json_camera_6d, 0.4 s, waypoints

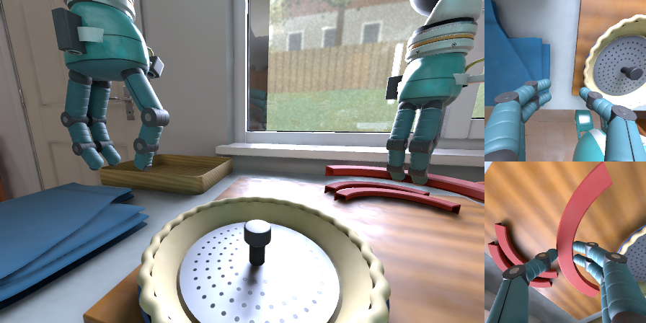R 247 12 268, 1 98 21, -82 13 -56, 21, tips 0 -19 145, 12 19 146, -12 20 147. L -143 -7 221, 1 98 20, 96 5 -29, 42, tips 0 30 145, 12 -30 147, -12 -29 147. Base. Camera 177, 0 -98 -20
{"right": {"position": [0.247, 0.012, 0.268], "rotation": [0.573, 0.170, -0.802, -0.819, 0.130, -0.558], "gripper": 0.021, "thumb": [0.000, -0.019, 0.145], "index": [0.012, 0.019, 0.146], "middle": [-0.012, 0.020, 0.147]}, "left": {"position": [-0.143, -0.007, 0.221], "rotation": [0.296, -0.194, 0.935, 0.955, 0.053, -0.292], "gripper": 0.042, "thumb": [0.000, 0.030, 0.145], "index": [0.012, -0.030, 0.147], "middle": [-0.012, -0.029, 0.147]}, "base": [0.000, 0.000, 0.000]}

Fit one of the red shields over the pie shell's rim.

{"right": {"position": [0.184, 0.026, 0.212], "rotation": [0.064, 0.205, -0.977, -0.998, 0.021, -0.061], "gripper": 0.007, "thumb": [0.000, -0.005, 0.139], "index": [0.012, 0.009, 0.143], "middle": [-0.012, 0.009, 0.143]}, "left": {"position": [-0.231, -0.024, 0.237], "rotation": [0.296, -0.198, 0.934, 0.955, 0.059, -0.290], "gripper": 0.042, "thumb": [0.000, 0.030, 0.145], "index": [0.012, -0.029, 0.146], "middle": [-0.012, -0.029, 0.147]}, "base": [-0.001, 0.000, 0.000]}
